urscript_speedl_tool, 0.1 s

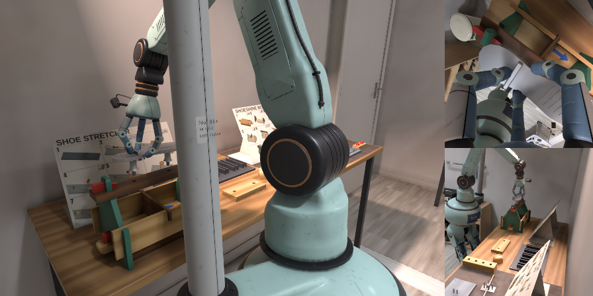R -230 234 728, -19 97 -18, 69 26 68, 38, tips 0 -21 143, 26 13 146, -27 13 146. Base. Camera 510, 0 30 95, 100 1 0

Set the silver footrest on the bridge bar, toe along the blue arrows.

speedl(in_tool([0.001, -0.009, 0.006, -0.02, 0.01, 0.09]), a=5)
rq_move(214)
set_thumb([0.000, -0.010, 0.006])
set_index([0.000, 0.000, 0.000])
set_middle([0.000, 0.000, 0.000])
set_base([0.000, 0.000, 0.00])
